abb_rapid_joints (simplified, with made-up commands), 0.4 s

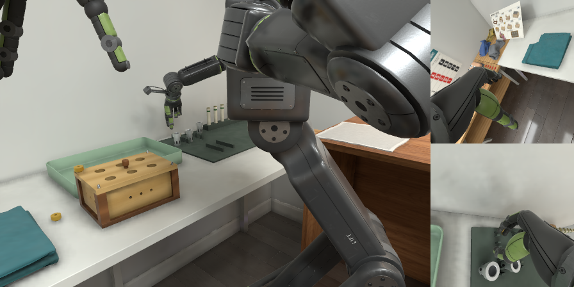R joints 64 69 -85 94 41 -76 102, 473 -491 845, 0 0 -100, 44 -90 0, 33, tips 15 23 124, 24 71 125, 7 70 125, -10 41 66, -21 40 59. L joints 103 122 -53 128 99 -99 26, 202 480 1175, -1 0 -100, -94 -34 1, 96, tips 15 12 123, 21 -106 124, 4 -106 125, -13 -107 122, -28 -104 102. Torso joints 435. Base. Camera -26 768 1192, 22 -92 -31, -97 -22 -3
T_ROB_R: MoveAbsJ [64.3,69.3,-85.4,94.3,40.9,-75.7,101.7], v10, fine, tool0;
T_ROB_R: g_MoveTo 32.8;
T_ROB_R: Set_thumb [14.6,22.8,124.0];
T_ROB_R: Set_index [23.6,70.6,125.0];
T_ROB_R: Set_middle [6.7,70.5,125.1];
T_ROB_R: Set_ring [-9.8,40.5,66.0];
T_ROB_R: Set_little [-21.0,39.5,59.3];
T_ROB_L: MoveAbsJ [103.0,121.5,-52.7,128.0,98.7,-99.2,25.9], v10, fine, tool0;
T_ROB_L: g_MoveTo 96.0;
T_ROB_L: Set_thumb [15.1,12.0,123.1];
T_ROB_L: Set_index [21.1,-105.7,124.2];
T_ROB_L: Set_middle [4.0,-106.2,125.3];
T_ROB_L: Set_ring [-12.5,-106.9,121.5];
T_ROB_L: Set_little [-28.1,-104.4,102.2];
Set_torso [435.0];
Set_base [0.0,0.0,0.0];

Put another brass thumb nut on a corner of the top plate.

T_ROB_R: MoveAbsJ [61.6,69.7,-87.4,81.6,42.2,-65.4,99.8], v200, fine, tool0;
T_ROB_R: g_MoveTo 33.1;
T_ROB_R: Set_thumb [14.5,22.8,123.9];
T_ROB_R: Set_index [23.6,70.5,125.0];
T_ROB_R: Set_middle [6.5,71.2,124.8];
T_ROB_R: Set_ring [-9.9,40.7,66.2];
T_ROB_R: Set_little [-20.8,39.6,59.4];
T_ROB_L: MoveAbsJ [103.1,121.8,-53.1,128.2,98.5,-98.9,25.8], v10, fine, tool0;
Set_torso [436.6];
